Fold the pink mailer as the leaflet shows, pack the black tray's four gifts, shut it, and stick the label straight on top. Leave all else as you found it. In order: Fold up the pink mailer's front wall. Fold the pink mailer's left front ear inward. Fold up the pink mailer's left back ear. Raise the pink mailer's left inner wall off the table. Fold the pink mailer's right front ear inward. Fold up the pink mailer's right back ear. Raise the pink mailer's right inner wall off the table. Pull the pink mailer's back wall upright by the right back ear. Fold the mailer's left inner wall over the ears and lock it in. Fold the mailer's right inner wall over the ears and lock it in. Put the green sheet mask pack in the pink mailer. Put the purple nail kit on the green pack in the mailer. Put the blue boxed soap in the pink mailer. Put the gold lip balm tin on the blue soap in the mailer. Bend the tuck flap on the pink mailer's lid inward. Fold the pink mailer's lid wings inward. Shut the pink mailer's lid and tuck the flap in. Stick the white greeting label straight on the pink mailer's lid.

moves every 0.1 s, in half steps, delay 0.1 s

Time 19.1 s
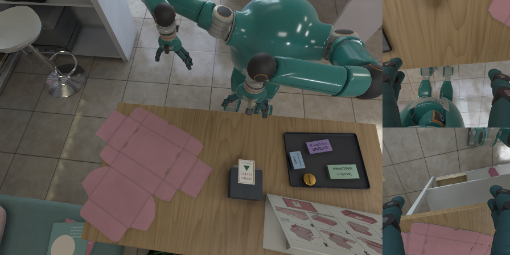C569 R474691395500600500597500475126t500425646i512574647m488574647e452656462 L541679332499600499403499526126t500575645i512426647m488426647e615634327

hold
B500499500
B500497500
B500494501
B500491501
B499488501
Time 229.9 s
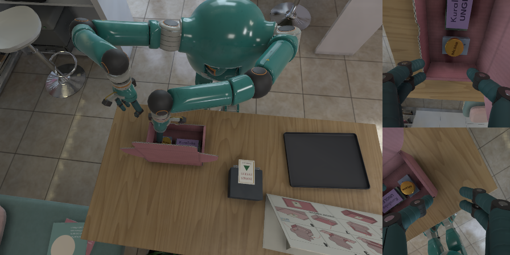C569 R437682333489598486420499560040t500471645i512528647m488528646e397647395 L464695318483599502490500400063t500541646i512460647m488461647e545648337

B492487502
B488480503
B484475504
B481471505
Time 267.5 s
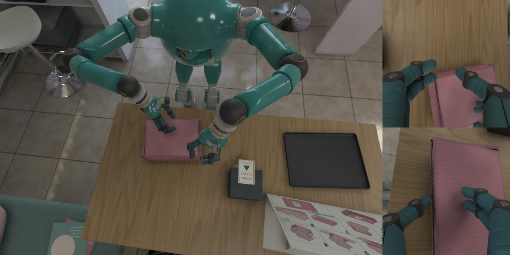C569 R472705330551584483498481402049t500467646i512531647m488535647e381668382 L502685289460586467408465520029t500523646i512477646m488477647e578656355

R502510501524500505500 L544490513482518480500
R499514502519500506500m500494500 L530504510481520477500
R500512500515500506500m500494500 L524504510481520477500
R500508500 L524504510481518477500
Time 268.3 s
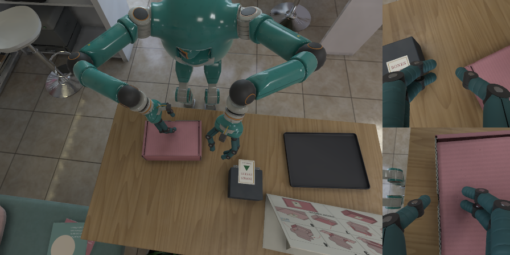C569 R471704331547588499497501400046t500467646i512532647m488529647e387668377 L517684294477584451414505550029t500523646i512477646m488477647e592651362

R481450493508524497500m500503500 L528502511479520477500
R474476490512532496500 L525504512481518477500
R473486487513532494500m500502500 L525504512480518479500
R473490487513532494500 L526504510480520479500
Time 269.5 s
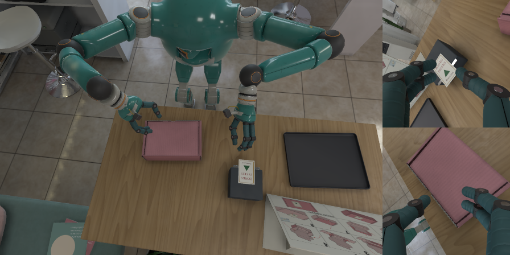C569 R455689324551585488436527428047t500467646i512532647m488531647e380660385 L535686301488563423460568562029t500523646i512477646m488477647e610653376

R475490488512534496500 L529504509480518479500e529498535
R475488488512532496500 L529506509481520477500e527502534
R474488490512532496500 L529504509481520477500e529510535
R474490490512532496500 L529506509480518479500e530512538
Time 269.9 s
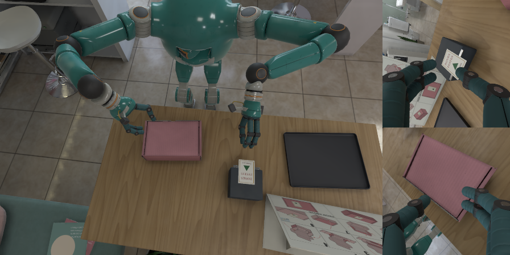C569 R450687321550585483422536449047t500467646i512532647m488531647e378659388 L542687303486553417481581555029t500523646i512477646m488477647e616654383

R475490488512532496500 L528504511480518479500e529506542
R475490488512532496500 L524504510482518480500
R474490490512534496500 L517502507487514484500
R474490490512534496500 L509504504493508491500
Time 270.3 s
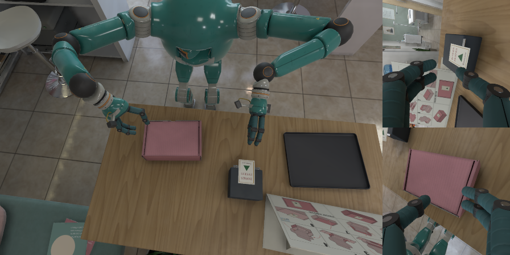C569 R444685318548585479413542473047t500467646i512532647m488531647e377657389 L547687305482543412501590544029t500523646i512477646m488477647e622655391

R472490489512532496500 L504502501
R477490489510528496500
R484492491508522497500
R491496496505512498500
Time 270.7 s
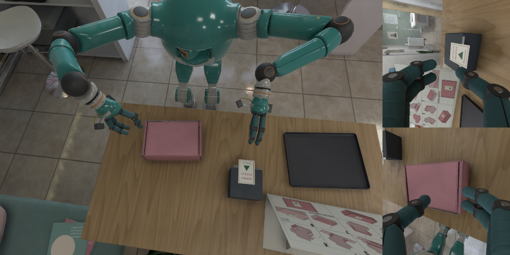C569 R438683316546586476412547497047t500467646i512532647m488531647e376656391 L548687305481542411505591542029t500523646i512477646m488477647e624656394

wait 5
R502500501
hold
hold
hold
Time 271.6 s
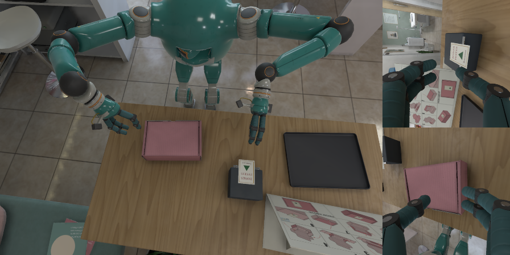C569 R438682316545586476412547501047t500467646i512532647m488531647e376656391 L548687305481542411505591542029t500523646i512477646m488477647e624656393

L498540488
L496576477500498500500
L495576479
L496550488
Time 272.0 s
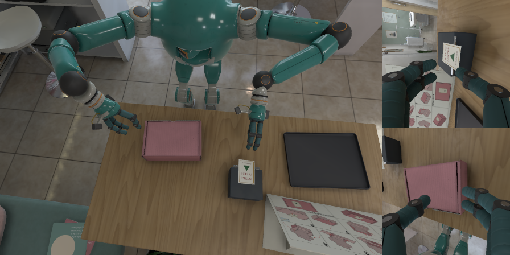C569 R438682316545586476412547501047t500467646i512532647m488531647e376656391 L547698302482542411504590542029t500523646i512477646m488477647e622658390

L500524496
L501508498
hold
hold
L498508484t500495500i500504500m500504500
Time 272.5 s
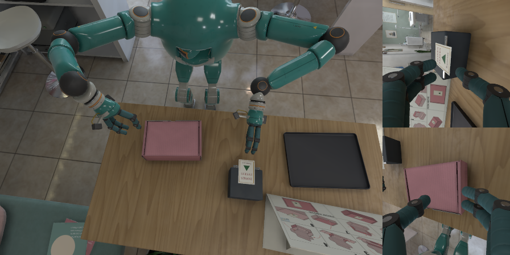C569 R438682316545586476412547501047t500467646i512532647m488531647e376656391 L547702301482542411504591542029t500523646i512477646m488477647e621661387

L494518467t500494500i500505500m500505500
L491524462m500505500
L491522462t500499500i500501500m500501500
L494516472t500495498i500503499m500503499e485504479
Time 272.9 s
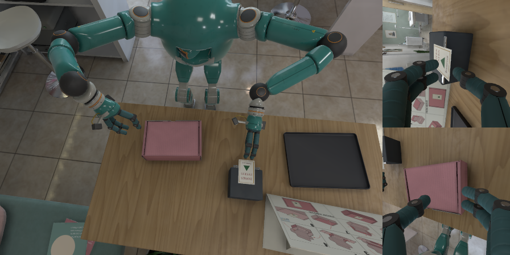C569 R438682316545586476412547501047t500467646i512532647m488531647e376656391 L546706295482542411504590542020t500518646i512481646m488481647e619663383

L495510481t500499500i500503500m500502500
L497504490t500497499i500502500m500502500
Lt500495498i500503499m500504499
Lt500501500i500501500m500501500
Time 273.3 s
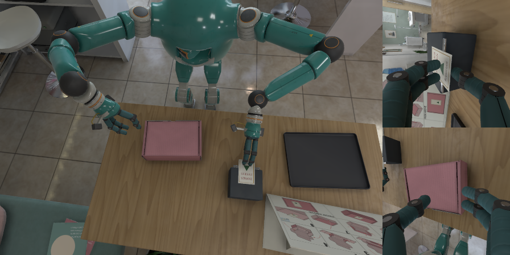C569 R438682316545586476412547501047t500467646i512532647m488531647e376656391 L545708290482542411504591542015t500516645i512484646m488483647e617664380

hold
Rt500505500i500495500m500496500 Lt500499502i500502501m500503501
Rt500513500i500487500m500488500 Lt500497501i500504501m500504501
Rm500488500 Lt500496500i500504500m500505500
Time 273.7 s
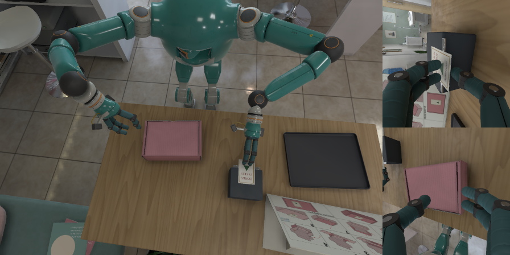C569 R438682316546586476412547501046t500468646i512531647m488531647e376656391 L545708291482542411504591542013t500515645i512485646m488485647e617664380

Rt500503499i500498499m500499500 Lt500494500i500505500m500506500
Rt500506498i500495498m500495499 Li500506500m500506500
Rt500504500i500496500m500496500 Lt500495500m500506500
Rt500505499i500496499m500496499 Lt500496500i500506500m500501500
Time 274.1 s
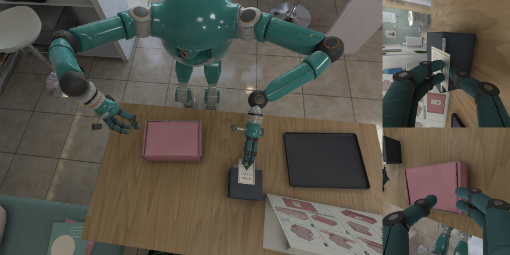C569 R438682316546586476412547501027t500477645i512522646m488523647e376656391 L545708291482542411504591542002t500509646i512490647m488491647e617664380

Rt500509497i500493498m500493498 Lt500496498i500503499m500505498
Rt500500501i500499500m500498500 Lt500490495i500507496m500509495
Rt500503500i500498500m500498500 Lt500485492i500511494m500514494
Rt500506498i500495499m500495499 Lt500484491i500512494m500514493
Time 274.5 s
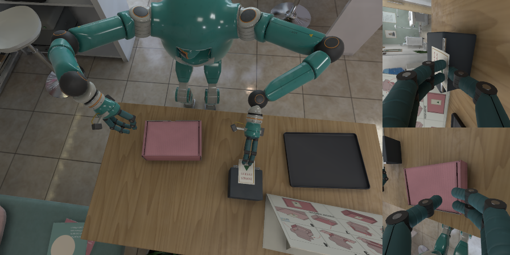C569 R438682316546586476412547501013t500485643i512515645m488516645e376656391 L545708291482542411504591542000t500508646i512492647m488492647e617664380

Rt500498501i500501501m500501501 Lt500485492
Lm500514494
hold
hold
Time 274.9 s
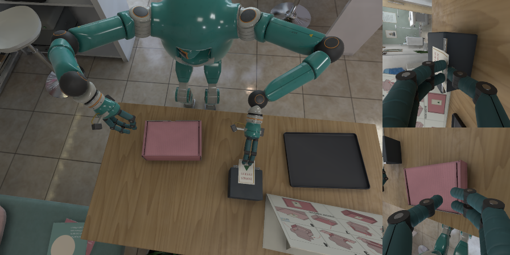C569 R438682316546586476412547501014t500484645i512515646m488516646e376656391 L545708290482542411504591542000t500506645i512493646m488492647e617664380

L500500504
L501498509
L502492516
L503486525
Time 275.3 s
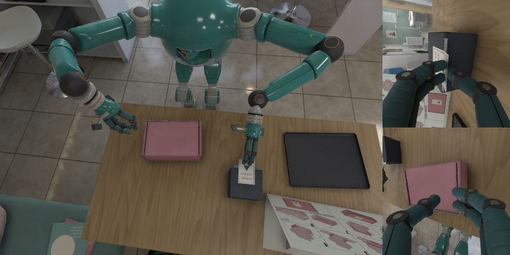C569 R438683315546586476412547501017t500482646i512517647m488517647e376656391 L545708290482542411504591542000t500506645i512493646m488493647e617664380

L504480527
L502474527t500489495i500513494
L502460527t500491496i500511495m500511495
L500442526t500493497i500509496m500509496
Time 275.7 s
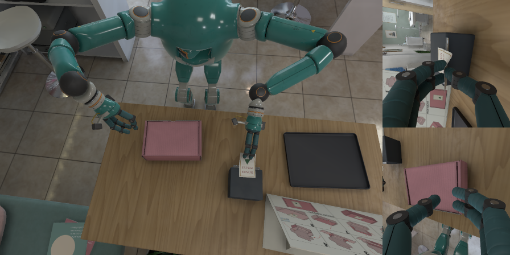C569 R438682316546586476412547501017t500482646i512517647m488517647e376656391 L545703296482542411504591542000t500505644i512493646m488494647e619662384

L490424520
L476416512503500499500
L451428511504498500500e472470472
L425450515506498500500e452470448
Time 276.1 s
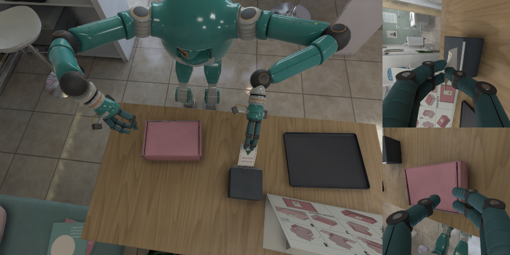C569 R438682316546586476412547501017t500482646i512517647m488517647e376656391 L543688301482543411504590543000t500505644i512493646m488494647e620657387

L413472519507498498500e437474436
L408486521507496498500
L405494523509496499500
R503500499 L405498523509496499500
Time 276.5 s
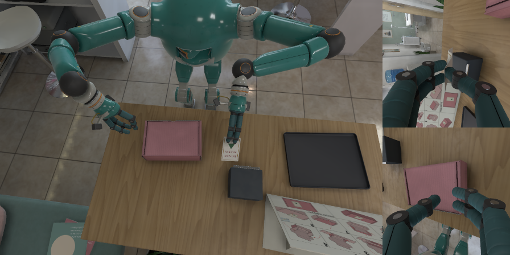C569 R438682316545586476412547501017t500482646i512517647m488517647e376656391 L525681305484547413504588547000t500505644i512493646m488494647e607651374

R512504492 L405496523506496500500
R522510483 L405498523506496500500e404478453
R530514480 L405498523509498499500e403476463
R530514480 L405498523509498499500
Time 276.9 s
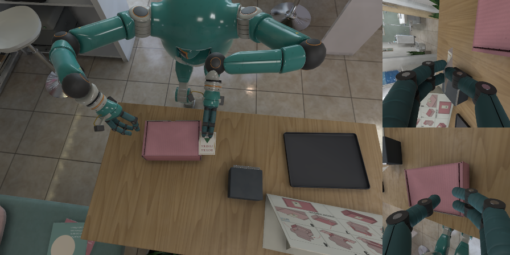C569 R440683314546586476412547501017t500482646i512517647m488517647e377656389 L504680310487553416502585553000t500505644i512493646m488494647e587647361

R530514480 L405498523506498500500
R528512479 L405496523506496500500
R528512479 L405504523509496499500
R527512481e520494482 L410512520507498498500
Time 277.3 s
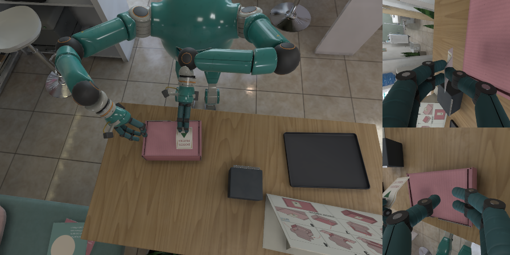C569 R447686309546586476412547501017t500482646i512517647m488517647e382657384 L483680315489558419501581558000t500505644i512493646m488494647e564644356

R523510485e516494487 L437522512504500500500
R515506489e510502491 L466526504502500501500
R509504495 L487518501
L496506500
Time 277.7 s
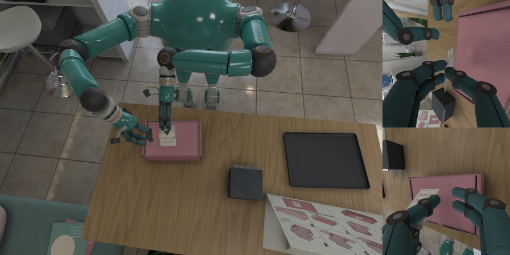C569 R452689306546586476412547501017t500482646i512517647m488517647e385657380 L469684318490561421501579561000t500505644i512493646m488494647e549645355

Lt500493497i500510495
hold
hold
hold
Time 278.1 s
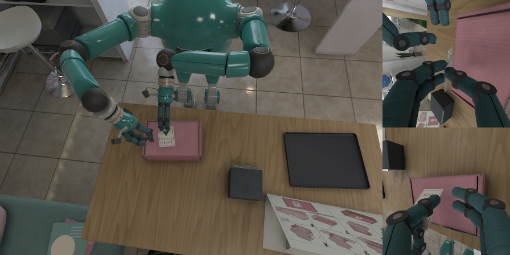C569 R452689306546586476412547501017t500482646i512517647m488517647e386657380 L468685318490561421501579561000t500506645i512493646m488494647e548646355

hold
L503500499
hold
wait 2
R504488500500502500500 L496510500500502500500
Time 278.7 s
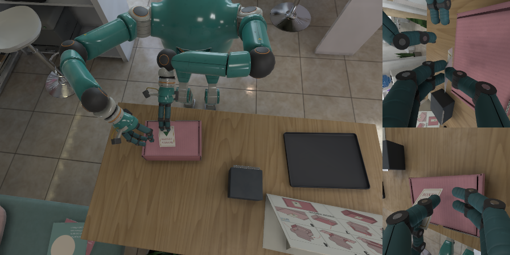C569 R452689306546586476412547501017t500482646i512517647m488517647e386657380 L469685318490561421501579561000t500506645i512493646m488494647e549646354

R510480502 L491520501500506500500
R528490500 L494526500
R544508498 L498528499
R555514498499500502500 L500526500
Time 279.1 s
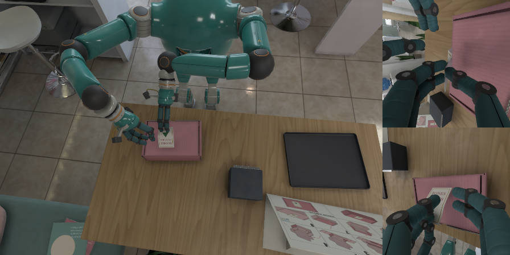C569 R455686306545586475412547502017t500482646i512517647m488517647e387656379 L468688318488561422503579561000t500506645i512493646m488494647e549648354

R557512497 L500522500
R553512497 L500520504
R543514495 L501520509
R524522499 L499520513
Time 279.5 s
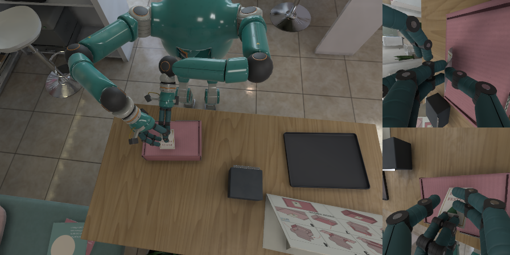C569 R467689305545586475412547502017t500482646i512517647m488517647e393656375 L468694318488561422503579561000t500506645i512493646m488494647e548650353

R507530505 L500522515
R498538510 L500522515
R499542513 L501520513
R501542513 L501518509
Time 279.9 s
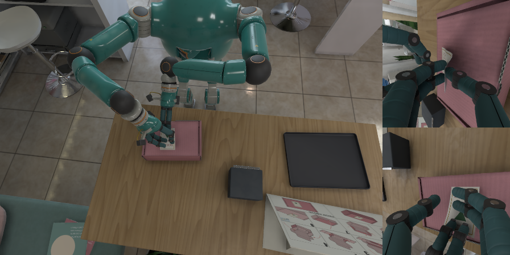C569 R470695306545586475412547502017t500482646i512517647m488517647e393659374 L468698321488561422503579561000t500506645i512493646m488494647e547652352

R499542513 L499516508
R498534510e489508506 L500514506
R500526506e491506505 L500510504
R501518503e497504501
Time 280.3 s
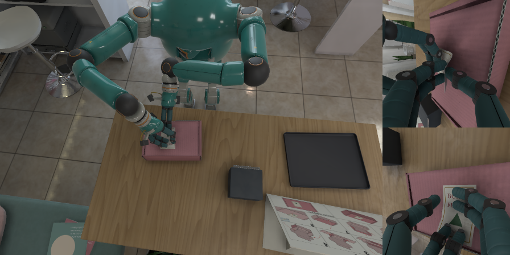C569 R470704309545586475412547502017t500482646i512517647m488517647e390662375 L468702323488561422503579561000t500506645i512493646m488494647e547654352

R502516501
Rm500503501 L500500500
Rm500505502
R502510501m500506503
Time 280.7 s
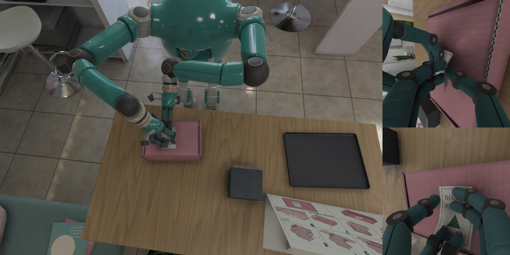C569 R470706309545586475412547502015t500482646i512517647m488513645e390662375 L468702323488561422503579561000t500506645i512493646m488494647e546654352

Rm500508503
Lt500495498i500508497m500507497
Rm500510504 Lt500498499i500503499m500502499
Lt500501500i500499500m500499500
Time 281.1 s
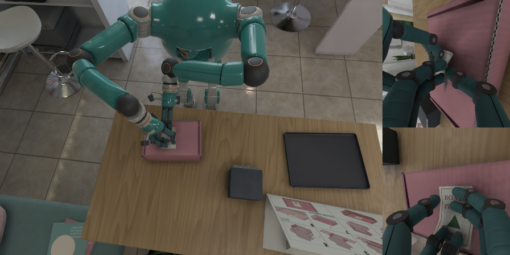C569 R470706309545586475412547502015t500482646i512517647m488513645e390662375 L468703323488561422503579561000t500506645i512493646m488494647e546654352

Rm500511504 Lt500502500i500498500m500498500
Rm500512504 Lt500503500i500496500m500496500
Rm500513504 Lt500504500i500495500m500495500
Lt500508500i500493500m500492500
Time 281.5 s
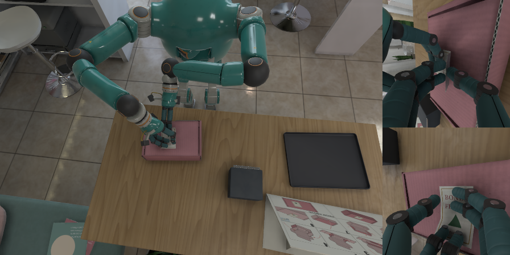C569 R470706309545586475412547502016t500482646i512517647m488513645e390662375 L468702323488561422503579561001t500509645i512491646m488492647e546654352

Rm500514504 Lt500508499
Rm500514504 Lt500507499
Rm500515504
R500510500500500500500
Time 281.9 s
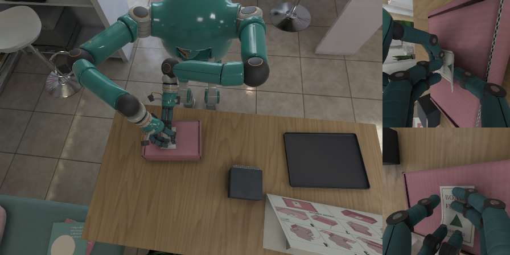C569 R470706309545586475412547502016t500482646i512517647m488514646e390662375 L468702323488561422503579561017t500519645i512485646m488485647e546654352

Rm500516505
Lt500499500
Rm500516504 Lt500498500
Rm500516504 Lt500497500
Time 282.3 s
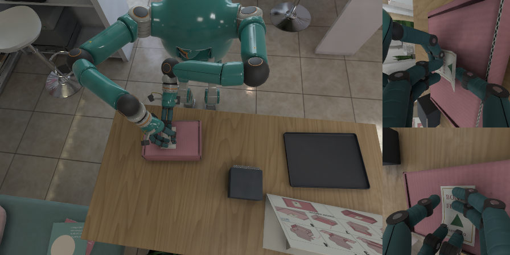C569 R470706309545585475412547502017t500482646i512517647m488515646e390662375 L468702323488561422503579561019t500521645i512485646m488484647e546654352

Lt500497500
Rm500517504 Lt500497500
hold
hold
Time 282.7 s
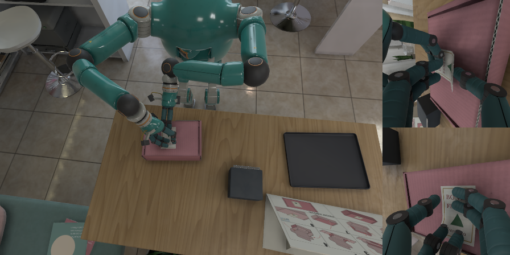C569 R470705309545585475412547502017t500482646i512517647m488516646e390662375 L468702323488561422503579561017t500518645i512485646m488484647e546654352

Rm500518504 L500500506
L499498513t500499500
L499496519t500498499
Rm500519504 L499494525
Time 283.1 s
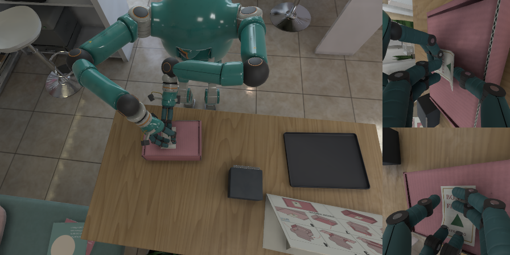C569 R470705309545585475412547502017t500482646i512517647m488516646e390662375 L468703324488561422503579561017t500518646i512485646m488484647e546654352

L500494528t500497498
L499492530
L499492534t500496498
L504490538502500501500
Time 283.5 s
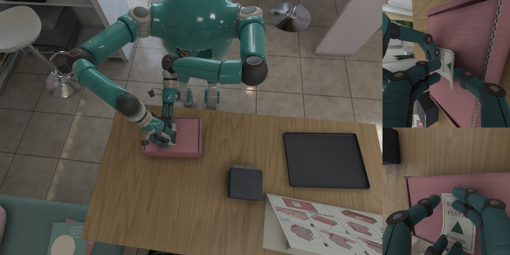C569 R470705310545586475412547502017t500482646i512517647m488516646e390662375 L468702329488561422502579561017t500519646i512485646m488484647e545653352

Rm500519505 L536476544503494503500t500495498
R497508497 L567464548503486508500e540466507
R497482501500500506500 L579470534506478511500t500496498e551452514
R497456507499500513500m500519504 L571482515509470514500t500499499e544446520
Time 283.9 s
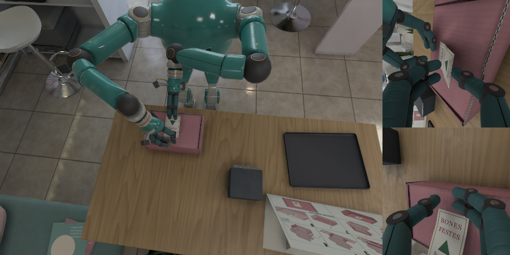C569 R470705310546585475412547502018t500482646i512517647m488517647e390662375 L476698338490562422497578562014t500515645i512484646m488484647e549649353

R499462514498500521500m500512501 L564486506511466515500e539454520
R497484523497502529500m500490497 L559488504511466515500t500501500e540472514
R499502525497502533500m500484496 L558492501509466516500t500502501e541492505
R500502526497500535500m500485497 L558490501509468516500t500502501e543498506
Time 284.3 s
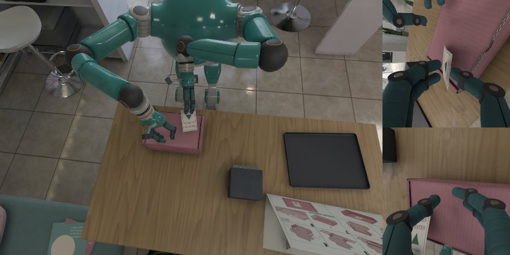C569 R469699313532591474406534502025t500482646i512517647m488533650e393655375 L490694340500567426473572564013t500514644i512484646m488484647e558640357

R499502525497500535500 L558490499509468514500t500502501e545482516
R499502525497500535500m500496499 L558490501509466514500t500502501e546474520
R499502525497500533500 L556490501509466516500t500502501e547486517
R499504525496502533500 L556492501509468516500
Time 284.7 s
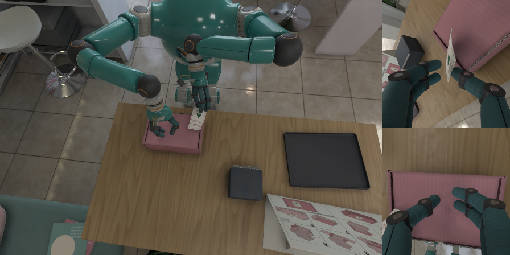C569 R468700318507596472400508501018t500482646i512517647m488518647e400649373 L503692340509572431450563559015t500516645i512484646m488484647e568637360

R498504521498502527500 L556492501509468516500
R499504513500500517500 L558490501509466516500
R500518506499500508500 L558490501509466514500
R499532502 L556490501509468514500
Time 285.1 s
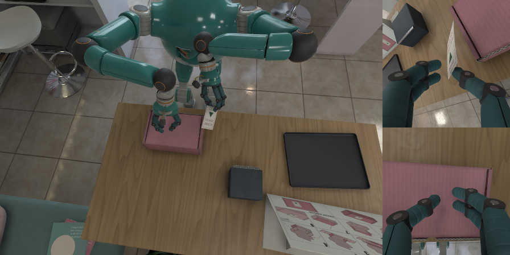C569 R468701322489595470401489502018t500482646i512517647m488517647e406645371 L516690341516578439428551548016t500517646i512484646m488484647e580638363

R500536500 L556490499509468516500
R501532498 L558490499510468517500
R502522501 L558490501510468517500e554506532
L556492501509468514500e551500535
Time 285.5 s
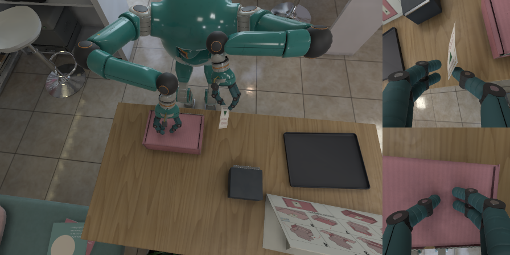C569 R468707323488594469401488502017t500483645i512517647m488517647e406648370 L529688341519584450413538531016t500517646i512484646m488484647e592639368

R497498501t500497501 L556492499509468514500e549506534
R497484497t500496501 L556490499509466516500
R499482470t500496501 L558490499509466516500
R500492446t500499500 L558490501509468514500
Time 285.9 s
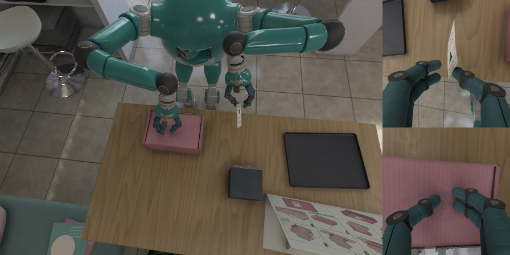C569 R468706322488594470401488502018t500482645i512517647m488517647e407648370 L541687341519590461404525511016t500517646i512484646m488484647e604641376

R499512459 L558490499509468514500
R500524485t500501500 L558490499509468516500
R501520498 L558490501509468516500
R497514501 L558492501509468514500
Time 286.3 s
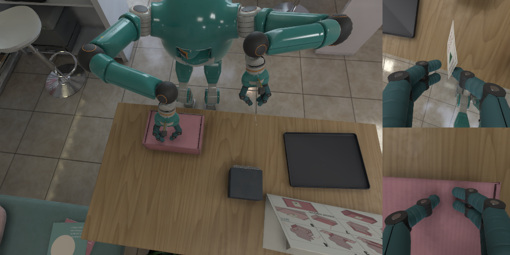C569 R468707315488594470401488502018t500482645i512517647m488517647e409650368 L554684342516595472402513488016t500517646i512484646m488484647e613644384

R496500500 L558492499509468514500
R495486496 L556492499509468516500
R497484471t500498501 L545492501506474513500
R499492448t500499500 L530494501503484508500
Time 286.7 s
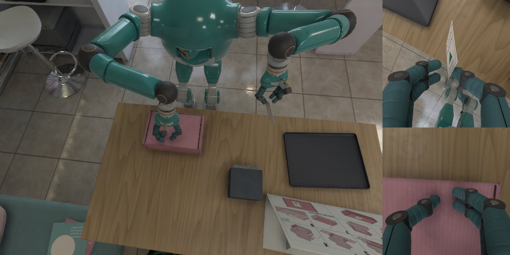C569 R468706314488595470401488502018t500482645i512517647m488517647e409649368 L567683342509598482406502465016t500517646i512484646m488484647e620648393

R499512459t500501500 L515498500503492503500t500499500
R500524485t500501500
R500520500e501504498
Re500500500
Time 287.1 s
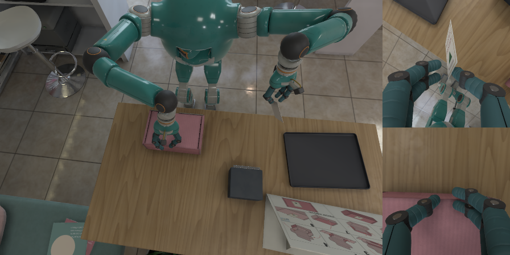C569 R468707306488594469401488502017t500483645i512517647m488517647e413651366 L571682342507599484410499457015t500517646i512484646m488484647e622649396

R499500502t500498500
R496480505 Lt500501500
R485446516503504499500
R469426529501508498500
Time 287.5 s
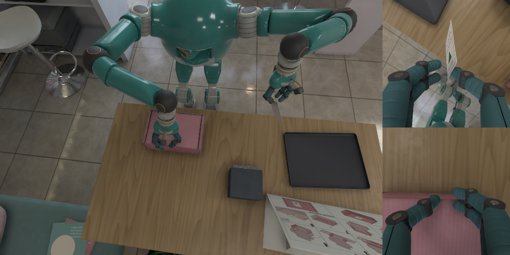C569 R467706307487594470401487502018t500482645i512517647m488517646e413650367 L571682342507599484409500457015t500516646i512484646m488484647e622649396

R446442545501514496500
R428468557504520495500t500501500
R419478563505524493500e424484550
R420482565505524493500
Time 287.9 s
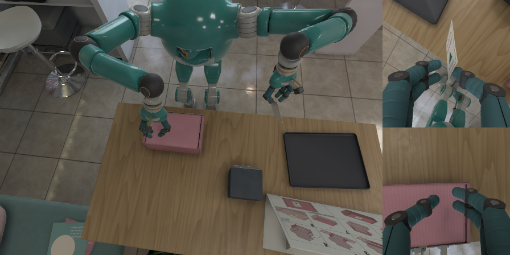C569 R456694316487595472401490512019t500481645i512517647m488517646e402645373 L571682343507599484409500458016t500517646i512484646m488484647e622649396

R420482565505522493500
R420482565505522493500
R418482564505524493500
R420480565505524493500
